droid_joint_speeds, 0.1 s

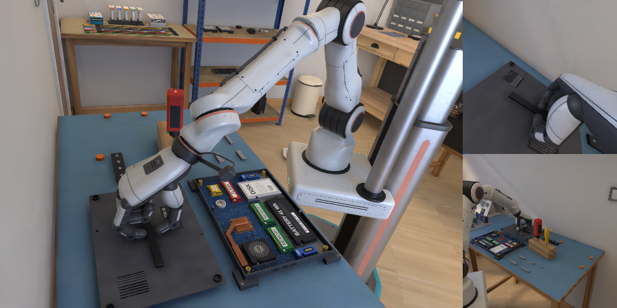R joints -51 27 93 -35 32 33, 525 531 816, 0 1 -100, 87 50 0, 4, tips 25 45 155, 26 80 156, 9 61 105, -14 58 94, -31 56 84. Torso joints 356. Base. Camera 361 1015 1345, 3 -85 -52, -99 -11 13

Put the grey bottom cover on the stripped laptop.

[0.00, 0.00, 0.00, 0.00, 0.00, 0.00, 1.00, 0.010, 0.070, -0.030, 0.011, -0.065, -0.031, 0.000, -0.010, -0.020, 0.000, 0.000, -0.010, 0.000, 0.010, -0.020, 0.000, 0.000, 0.000, 0.00]
